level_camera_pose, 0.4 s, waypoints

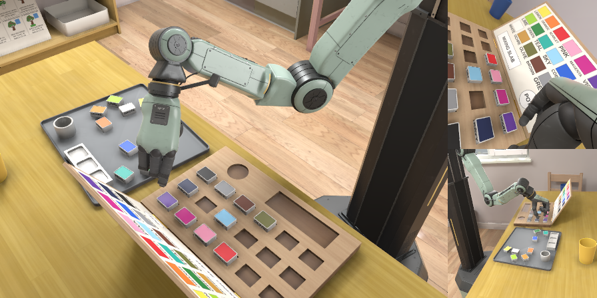R -123 656 631, -12 99 1, -8 0 -100, 21, tips 20 28 148, 20 83 150, 8 53 89, -14 48 79. Base. Camera 1607, 0 68 73, 100 0 0
R469664408488599501492500400021t500500500i500500500m500500500r500500500 B500500500

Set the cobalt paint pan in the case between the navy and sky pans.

R451665431495600502451500413021t500499500i500501500r500500501
